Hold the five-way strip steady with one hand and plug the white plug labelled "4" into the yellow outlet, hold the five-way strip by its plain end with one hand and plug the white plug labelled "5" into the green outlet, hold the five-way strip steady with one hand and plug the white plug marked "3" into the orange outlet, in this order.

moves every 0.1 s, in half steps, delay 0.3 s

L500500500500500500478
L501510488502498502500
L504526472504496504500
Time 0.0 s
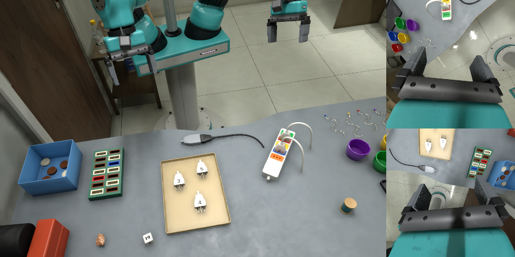C550 R453614389510592463412491453094 L565627438501588452427533560094

L508552448507494509500
L509574430511492513500
L510594418513490517500
L509598422511488517500
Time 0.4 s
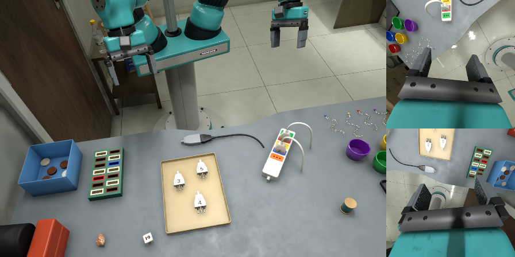C550 R453614389510592463412491453094 L566633432499589455425529559072

L507606424509488515500
L505608430509490515500
L505612432507492515500
L504612438507492515500
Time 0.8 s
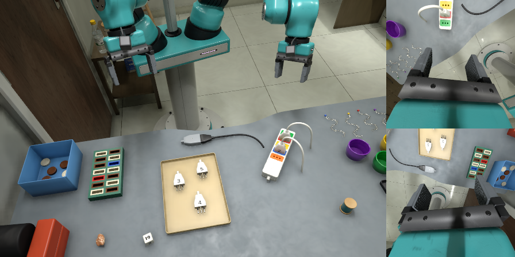C550 R453614389510592463412491453094 L568654414491592462417514555072

L503594452505492510500
L500568466503494508500
L501542480
hold
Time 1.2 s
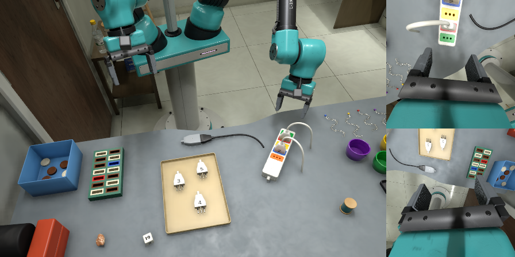C550 R453614389510592463412491453094 L569677401483593467413502550072

hold
hold
hold
L500500500
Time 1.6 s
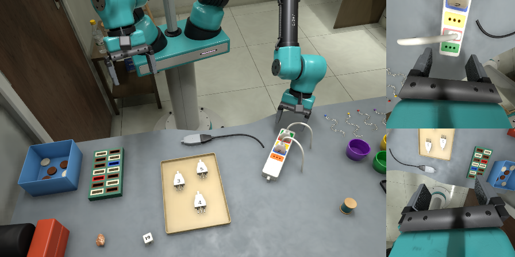C550 R453614389510592463412491453094 L569683399482593467413500549072

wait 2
L500506498
L500512496
L500518496500498502500
L500522496
L500528496
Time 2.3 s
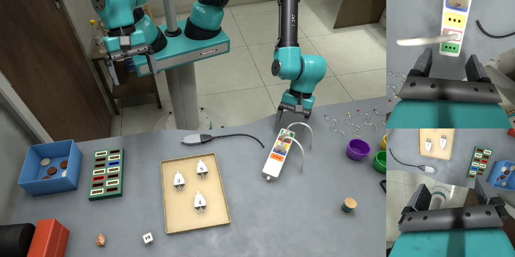C550 R453614389510592463412491453094 L569684398482593467413500549072

L500528498
L500524498
L500518498
L500510500
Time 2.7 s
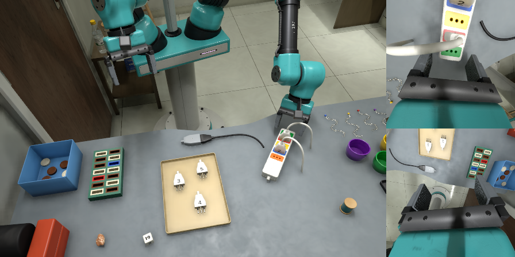C550 R453614389510592463412491453094 L569689397481593467412499548072

hold
L500500500
hold
L500500500500500500460
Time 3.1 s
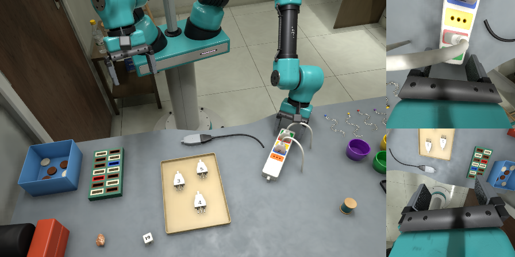C550 R453614389510592463412491453094 L569692397481593467412500548072

L500500500500500500460
L500500500500500500460
L500500500500500500460
L500500500500500500460
L500500500500500500490
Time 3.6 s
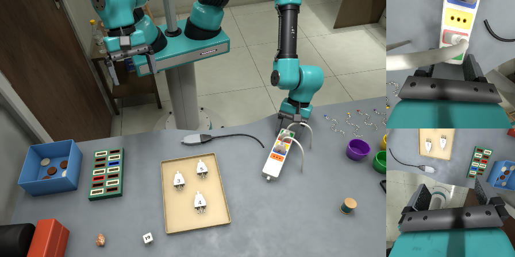C550 R453614389510592463412491453094 L569692397481593467412500548056

L500500500500500500490
L500500500500500500490
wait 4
L502500498500502500500
L502500498500508500500
L504498498500514500500
L506498498500516500500
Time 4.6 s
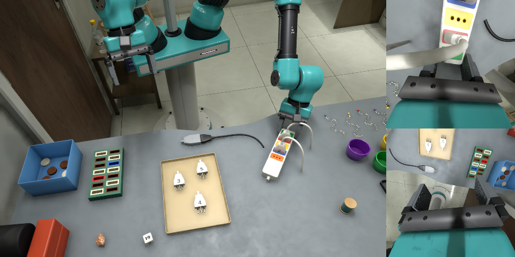C550 R453614389510592463412491453094 L569692397481593467413500549049

L508498499500518500500
L508498497500520500500
L506500496500522500500
L506500496500520500500
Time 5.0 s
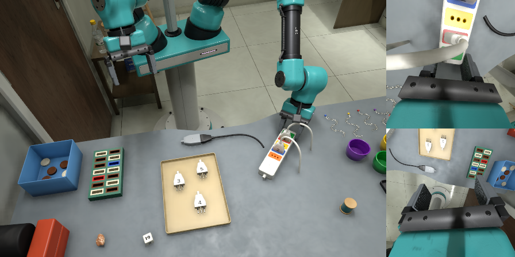C550 R453614389510592463412491453094 L570692397478593469418500557049

L506500496500520500500
L506500494500520500500
L504500494500520500500
L504500494500518500500
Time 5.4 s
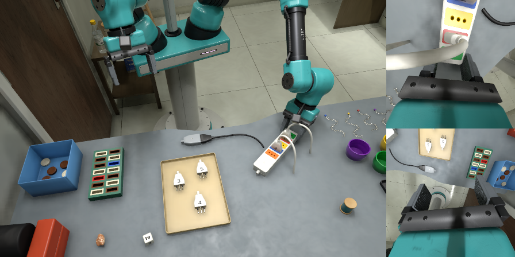C550 R453614389510592463412491453094 L572692396473593474429500571049

L504500496500514500500
L504500498500508500500
L502500498500504500500
hold
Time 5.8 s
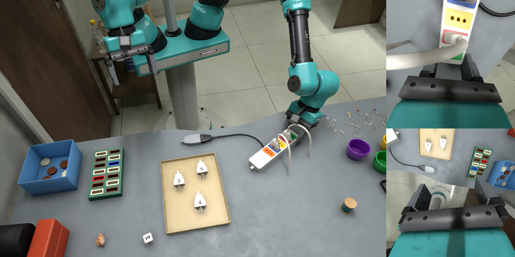C550 R453614389510592463412491453094 L573692395470593478440500580049

hold
hold
R507516482500504500464 L498500500500500500515
R517534461498510498500
R528560438496514496500 L500496500
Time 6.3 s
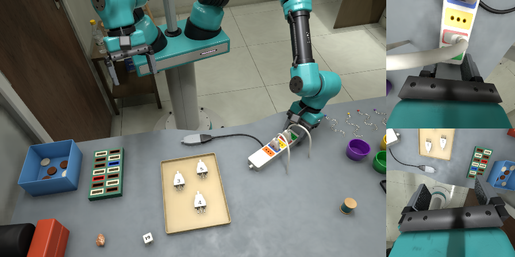C550 R453614389510592463412491453094 L573692395469593478441500581049

R537574424496516496500 L502488502
R544590419496516496500 L504470502
R548592419496516496500 L506450504
R550598419496516496500 L507432511
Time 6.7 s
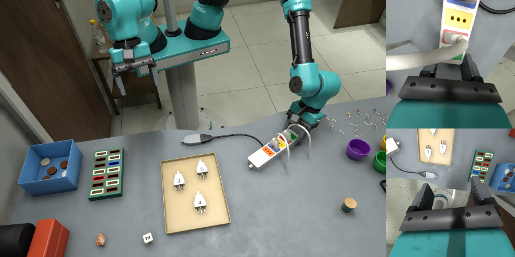C550 R458623379509591460408492461071 L573691395470593478441500581049

R552598421496514496500 L509416517500502498500
R551596425496514494500 L502404526499508488500
R551600427496512494500 L490400533498518476500
R553602430496512496500 L472404534493532459500
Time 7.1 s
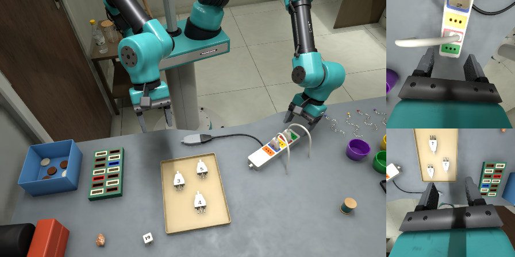C550 R467641363507591458405494471058 L574682396470593478441500581064

R553600432496510496500 L456422529489544451500
R553600434496510496500 L443442516485550451500
R551596435496510496500 L439464506481552455500
R542578449496508496500 L446482500484546465500
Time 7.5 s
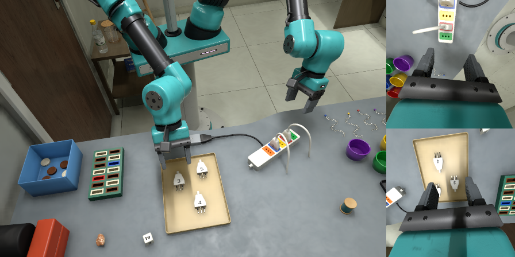C550 R480665346506590456402497481058 L570659404488597478458515590064

R526550466 L462494499489532479500
R513526481 L478500498493516491500
hold
L500502500500500500500
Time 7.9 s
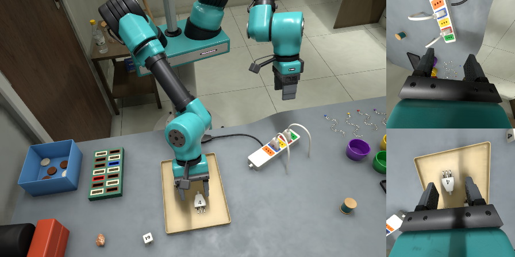C550 R489682335506589454401500487058 L560652405506595469495532595064

R500500500
hold
R500500500500502500500
hold
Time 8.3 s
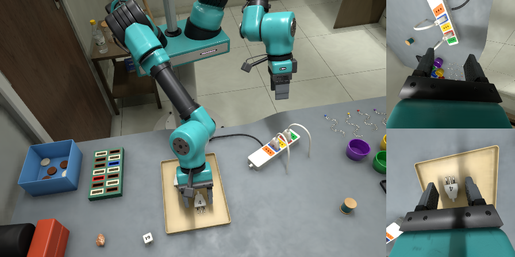C550 R490685332506588453401500487058 L557652405508593465504535594064

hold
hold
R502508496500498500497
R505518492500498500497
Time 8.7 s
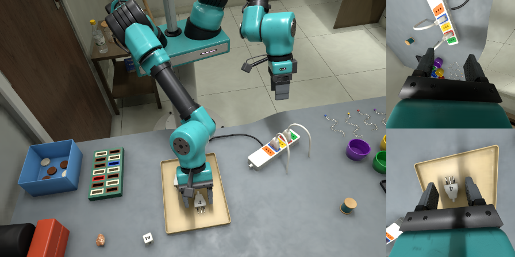C550 R490685332506588453401500488058 L557652405508593465504535594064

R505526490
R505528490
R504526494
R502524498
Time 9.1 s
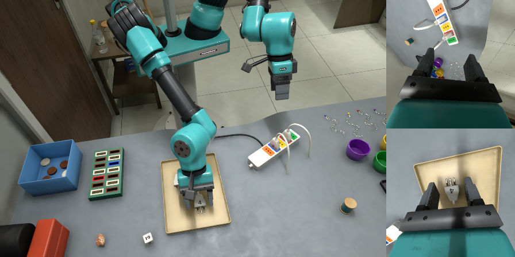C550 R491689331506588454401500487055 L557652405508593465503535594064

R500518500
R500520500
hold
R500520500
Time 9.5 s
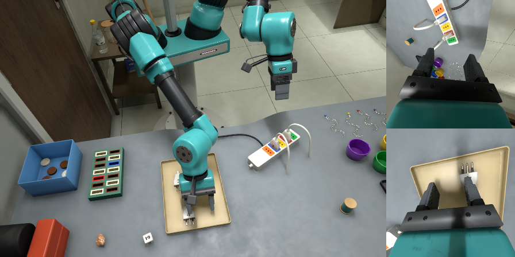C550 R492692330505588453401499487055 L557652405508593465503535594064

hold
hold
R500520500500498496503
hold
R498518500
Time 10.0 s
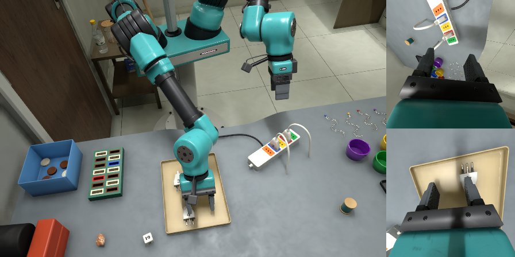C550 R492692330504588453401498487055 L557652405508593465503535594064

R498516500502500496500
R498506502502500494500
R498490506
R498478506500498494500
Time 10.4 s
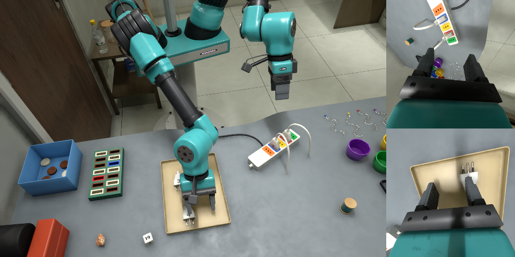C550 R492692330505588453401498487057 L557652405508593465503535594064

R500470506
R500478506
R500488502
hold
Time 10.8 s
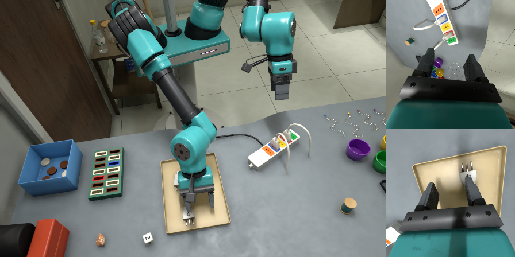C550 R491688331508588454401501486058 L557652405508593465504535594064

hold
R500500500
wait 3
R493498491
R481494481
R472492470500498502500
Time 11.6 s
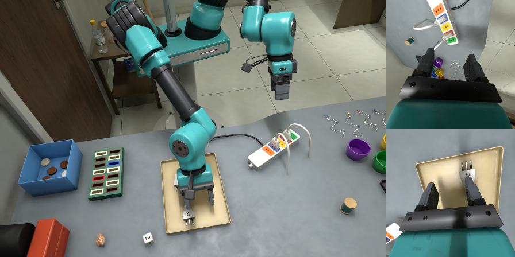C550 R491686332508588454401502486058 L557652405508593465503535594064

R468490466
R470492470500498502500
R478494476
R489498487
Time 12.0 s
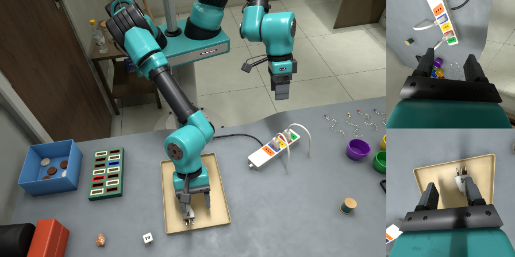C550 R487685327508588454401501485058 L557652405508593465503535594064

R496498496
hold
hold
hold
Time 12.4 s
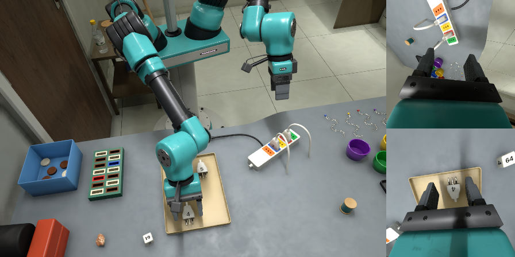C550 R483684323508588454401501484058 L557652405508593465503535594064

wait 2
R500512498500500502497
R500522494500500502497
R501530492
R500534494
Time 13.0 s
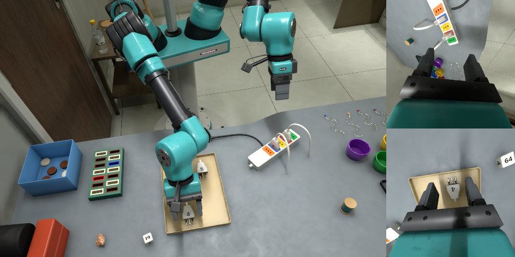C550 R483684323508588454401500484058 L557652405508593465503535594064

R500534496
R500524498
R500516500
R500510500
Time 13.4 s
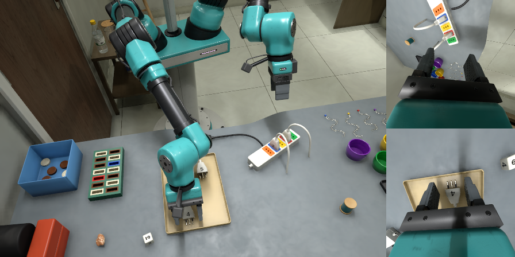C550 R483690322507589454401500484055 L557652405508593465503535594064

hold
hold
hold
R500500500500500500460
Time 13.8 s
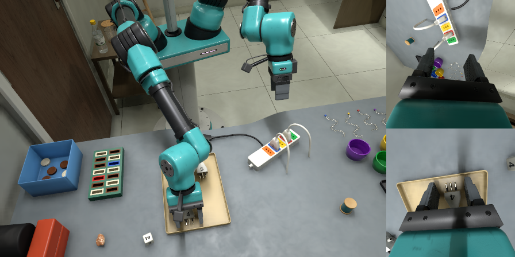C550 R483694321507588454401500484055 L557652405508593465503535594064

R500500500500500500460
R500500500500500500460
R500500500500500500460
R500500500500500500490
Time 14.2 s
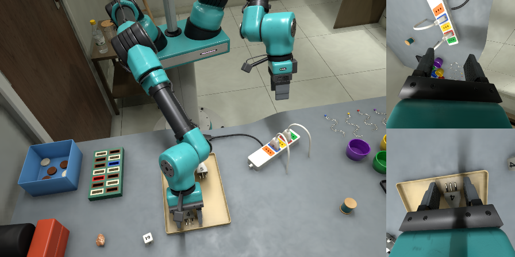C550 R483694321507588454401500484042 L557652405508593465503535594064

R500500500500500500490
R500500500500500500490
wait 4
R500488500 L490494497498504498460
R502472502 L480490495496510496500
R509458519508510495500 L468484494497514492500
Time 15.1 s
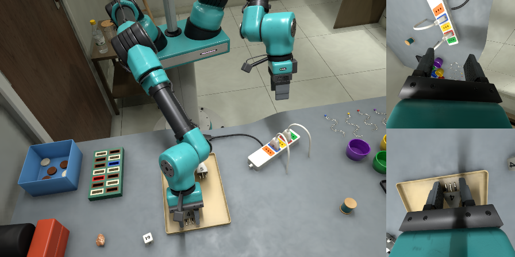C550 R483694321507588454401500484035 L557652405508593465503535594064

R519452539519520489500 L457478491495518490500
R537452571533534484500 L451476489493522489500
R553458598548546479500 L451478491491524489500
R564460615556552478500 L449478490491524489500
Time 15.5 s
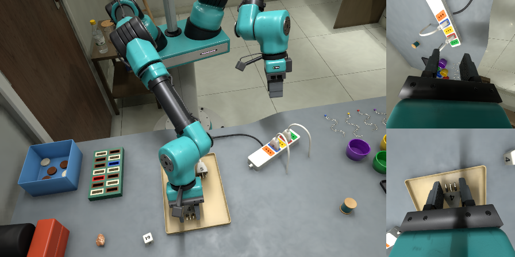C550 R485686326508591459400505492035 L550648403509592462515537592036

R566462619560548478500 L449480490493522491500
R570458621562542480500 L447482490493524491500
R570458619563538482500 L449482490493524491500
R572454621565534483500 L446484492493524489500
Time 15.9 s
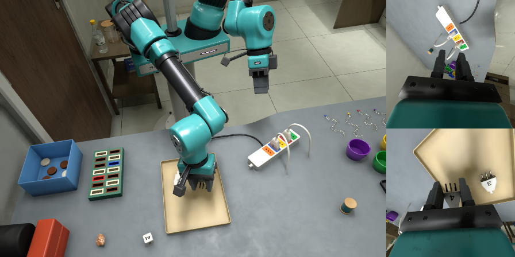C550 R498677349514599492406516531035 L539644401509589454534540585024

R570454617563528484500 L448490492493524491500
R561458601557520488500 L459500487492520493500
R549466580547512491500 L473512484496514496500
R529478550530506494500 L485520483498508498500
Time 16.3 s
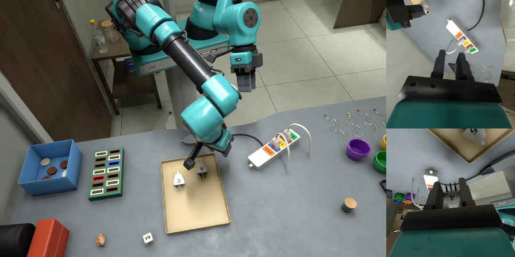C550 R511669371527593526418508557035 L529641399507586449549541577024

R512490523514502497500 L495520486
L501514492
R502500502
hold
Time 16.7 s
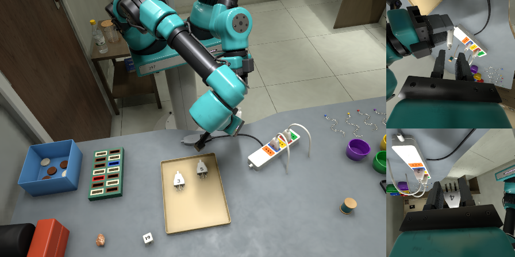C550 R519663386535581547423496564035 L524643396505584446557542571024

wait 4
L500506494
L501516490498498500500
L499526484
L499532480
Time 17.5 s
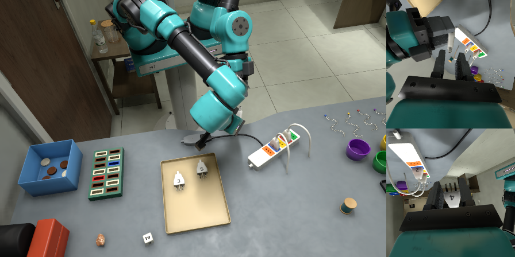C550 R520663386535580548423495564035 L524644395505584446557542571024

L502534478500500502500
L503532480
L503524484
L501516488
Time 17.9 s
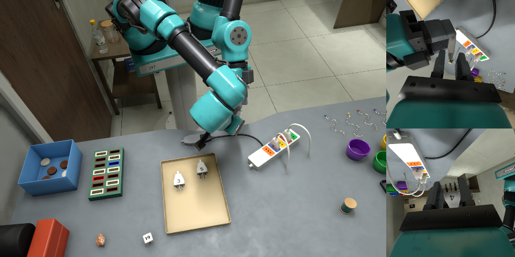C550 R520663386535580548423495564035 L524651391505584445556543571024

hold
L500502498
hold
hold
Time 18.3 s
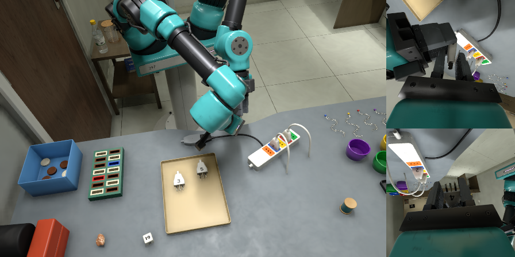C550 R520663386535580548423495564035 L524655388505584445556543571024

L500500500500500500476
hold
hold
hold
hold
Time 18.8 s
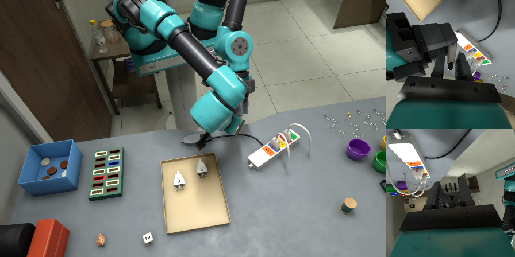C550 R520663386535580548423495564035 L524655388505584445556543571016

hold
R500500500500500500533
hold
hold
hold
